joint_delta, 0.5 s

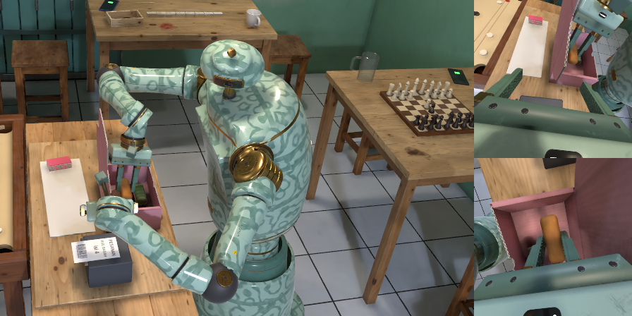R joints 104 20 -83 122 -133 100 -20, 429 21 111, 16 27 -95, 99 1 17, 31. L joints 63 54 -32 109 -95 96 -77, 498 173 168, -4 -82 -58, -100 5 1, 110. Torso joints 172. Base. Camera 661 1465 1248, -30 -77 -57, -95 28 12

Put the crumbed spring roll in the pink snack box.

R417476435459408442521499 B500500500
